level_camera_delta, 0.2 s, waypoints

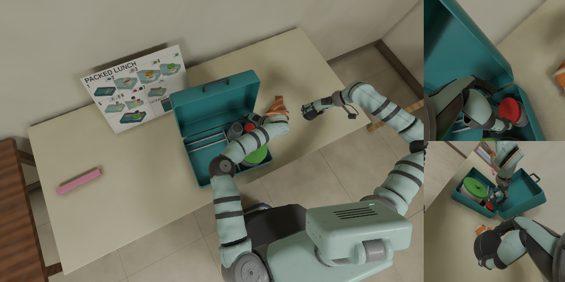R 489 881 435, 0 100 0, -100 0 10, 53, tips 12 9 105, 18 75 107, 3 74 106. L 230 948 405, 0 100 0, 69 0 -72, 58, tips 13 -3 104, 18 -74 106, 4 -73 105. Base. Camera 1823, 5 95 32, 100 -5 0

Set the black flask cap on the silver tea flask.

R500500500500500500485t503531493i498486500m502482497 L500498500500500500499t500499500i500500500m500500500 B500500500
